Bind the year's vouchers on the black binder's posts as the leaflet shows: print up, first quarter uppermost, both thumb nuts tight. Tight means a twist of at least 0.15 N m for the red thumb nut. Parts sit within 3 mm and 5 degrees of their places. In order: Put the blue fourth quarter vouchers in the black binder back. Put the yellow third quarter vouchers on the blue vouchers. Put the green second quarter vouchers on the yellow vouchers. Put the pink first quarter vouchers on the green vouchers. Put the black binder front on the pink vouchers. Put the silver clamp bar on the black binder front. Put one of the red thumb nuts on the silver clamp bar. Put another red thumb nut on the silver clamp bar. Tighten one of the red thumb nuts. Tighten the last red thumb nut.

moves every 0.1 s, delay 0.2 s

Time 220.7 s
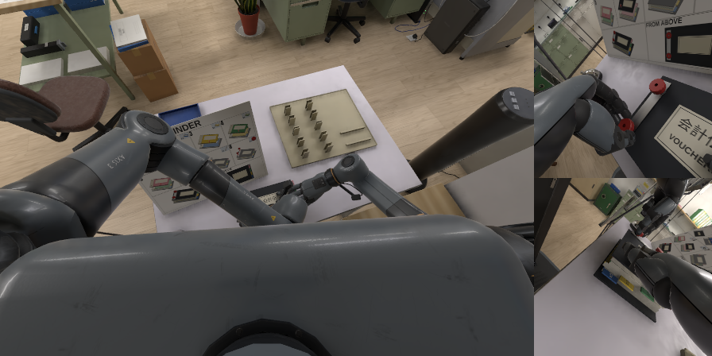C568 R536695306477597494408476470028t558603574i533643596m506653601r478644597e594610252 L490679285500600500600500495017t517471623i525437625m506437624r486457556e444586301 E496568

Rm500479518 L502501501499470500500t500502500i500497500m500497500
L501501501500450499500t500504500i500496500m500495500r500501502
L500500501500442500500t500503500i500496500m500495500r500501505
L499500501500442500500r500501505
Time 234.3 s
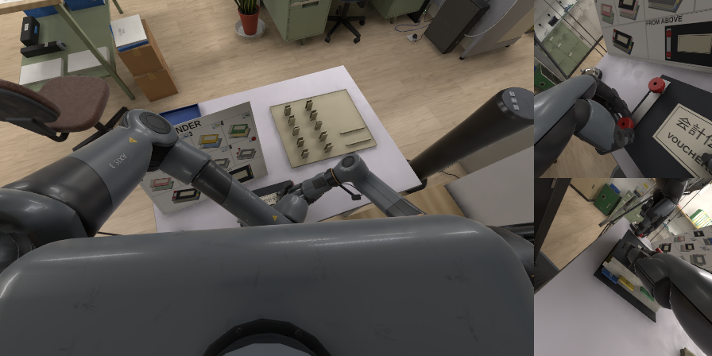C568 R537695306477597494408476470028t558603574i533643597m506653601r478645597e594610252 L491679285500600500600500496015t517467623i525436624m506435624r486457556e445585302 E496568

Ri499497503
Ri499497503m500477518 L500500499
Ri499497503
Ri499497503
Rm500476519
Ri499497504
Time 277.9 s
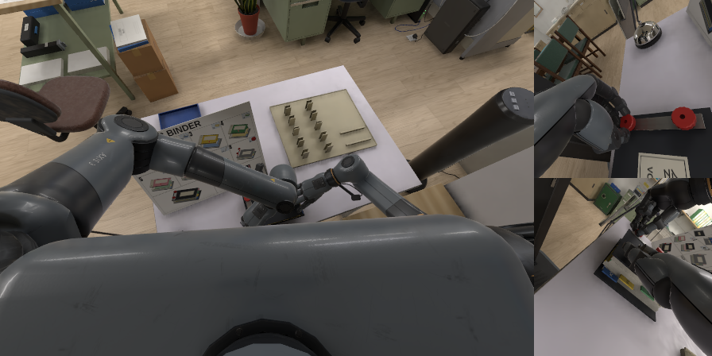C568 R536695306477597494408476470029t558603574i534644594m506654600r478644596e594610252 L491680285500600500570500571010t511464622i525433624m506441623r486457556e437586301 E496568

Rm499474521 Li499517495m500502499
Rm499474521r500500499
Ri500498502m499474522
Ri500498503m499474521r500499500 Lt503483494i499512497
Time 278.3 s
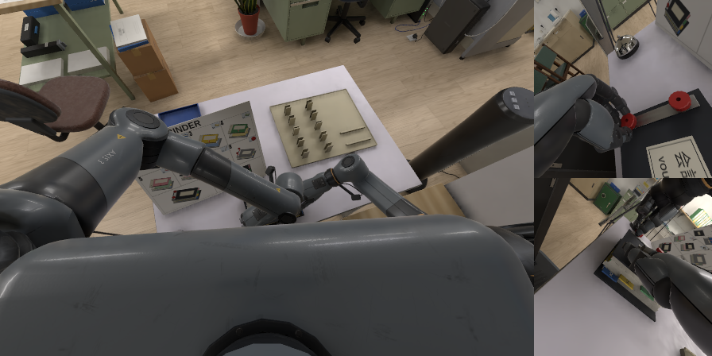C568 R536695306477597494408476470029t558603574i533644595m506654600r478645597e594610252 L491680284500600499586500551010t515464623i525432624m506443622r486457556e441585302 E496568

Rm499474521r500501499 Lt501496499i500503500m500501500
Ri500498503m499474521r500501498 Lt500501500i500499500m500499500
Rm499474521 Lt499501500i500499500m500498500
Rm499474521r500501498 L497501503501500500500t499501500i500498500m500497500
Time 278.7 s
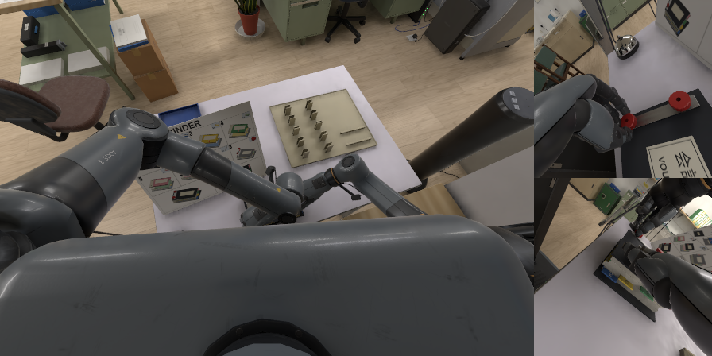C568 R536695306477597494408476470028t558603574i533643596m506653601r478643598e594610252 L491680284500600499586500551011t515465623i526431625m506443623r486457556e441585302 E496568

Rm499474521 Lt500501500i500497500m500496500
Rm499474521r500502497 Lt500508500i501494500m500490501r500501502
Rm499474521r500502496 L498500503t502510500i500496500m500487502r500502506
Rm499474521r500502496 Lt502510500i500499500m500487502r500503507
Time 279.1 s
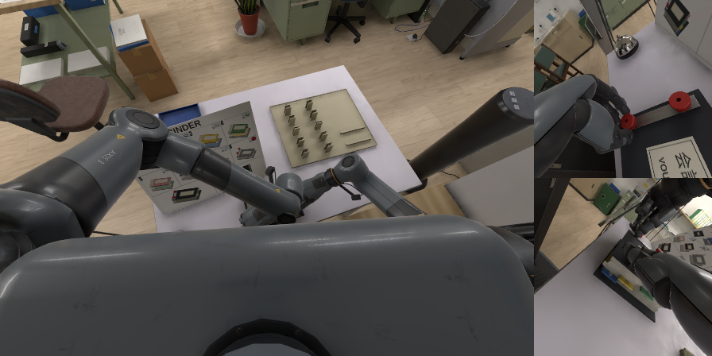C568 R536695306477597494408476470028t558603574i533643596m506653601r478643599e594610252 L491680284501600500586500551016t514467623i526429625m506442622r486457556e441584302 E496568

Rm499475521r500502496 Lt502504500i500502500m500495501r500502506
Rm499475521r500502495 Li500503500m500500501r500500505
Rm499475521r500503493 Li500504500
Rm499475520r500504493
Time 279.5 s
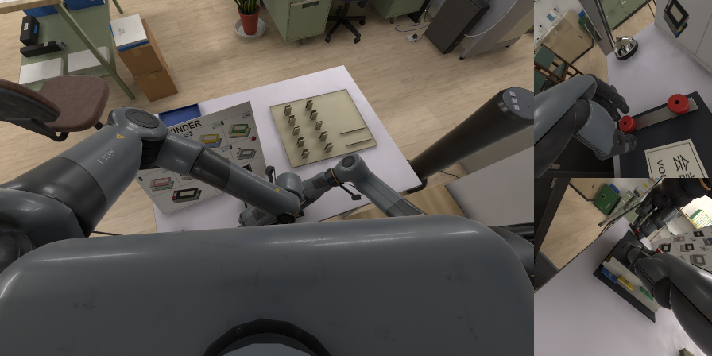C568 R536695306477597494408476470028t558603574i533643596m506653601r478644598e594610252 L490680285500600500586500551034t516477623i526426625m506428624r487460563e441584302 E496568

Rm499474520r500500501 Lr500500501
Rm499476520
Rm499475520r500498504
Rm499475520r500498503
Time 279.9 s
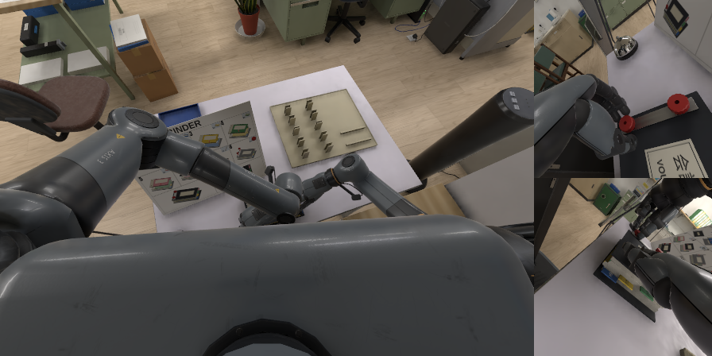C568 R536695306477597494408476470028t558603574i533643596m506653601r478648592e594610252 L490680285500600500586500551031t517477623i526430625m506430625r487460566e441584302 E496568

Rm499475520r500499501
Rm499475520
Rm499475520
Rm499475520
Rm499475520 L500501501500495500500
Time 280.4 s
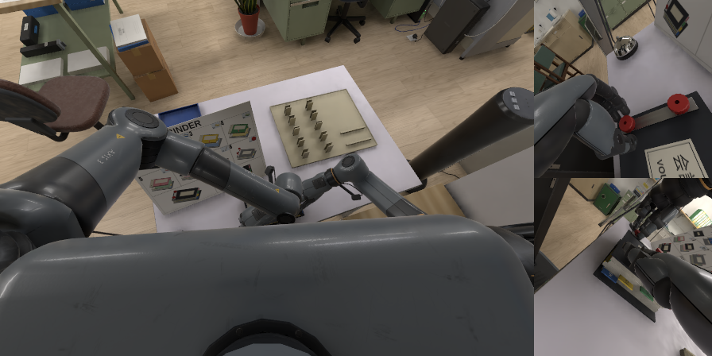C568 R536695306477597494408476470028t558603574i533643596m506653601r478644597e594610252 L490680285500600500586500551031t517477623i526430625m506430625r487460567e441584302 E496568

Rm499475520 L499501503500478500500
Rm499475520 L498500504500463500500
Rm499475520 L498500503499457500500
Ri500498502m499475520 L499500502499456500500
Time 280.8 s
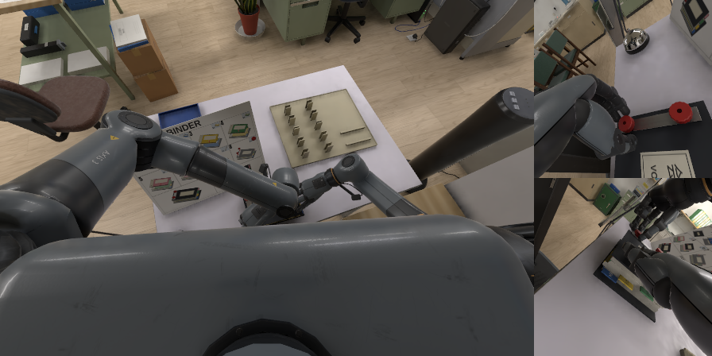C568 R536695306477597494408476470028t558603574i533643596m506653601r478644597e594610252 L490680285500600501572499569031t517477623i526430625m506430625r487460567e438585301 E496568

Rm499475520 L499501501500456500500e467502487
Rm499475520 L499501501500456500500
Ri500498502m499475520 L500500501500456500500
Rm499475520 L499500501500462500500
